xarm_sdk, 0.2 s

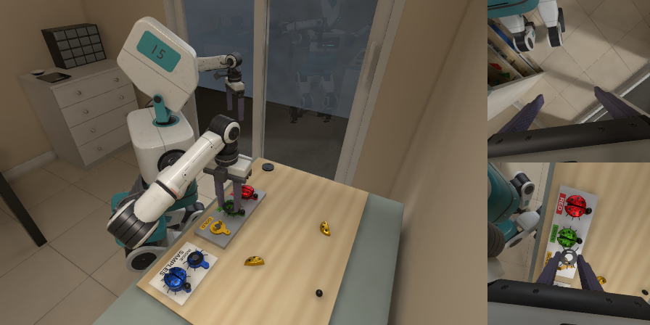R 157 -403 96, 1 0 -100, 66 -75 1, 42. L 440 201 89, 0 0 -100, 0 100 0, 128. Base. Camera -49 -956 672, 34 74 -58, 91 -42 -1
right.set_servo_cartesian([156.8, -402.5, 95.9, 179.6, -0.1, 41.0])
right.set_gripper_position(281)
left.set_servo_cartesian([439.9, 200.6, 88.6, -179.9, -0.1, -180.0])
left.set_gripper_position(850)
base.move(0.0, 0.0, 0.0)

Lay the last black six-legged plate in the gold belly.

right.set_servo_cartesian([117.3, -415.2, 84.6, 179.9, -0.1, 35.3])
right.set_gripper_position(215)
left.set_servo_cartesian([439.9, 200.5, 88.7, -180.0, 0.0, -180.0])
base.move(0.0, 0.1, 0.0)
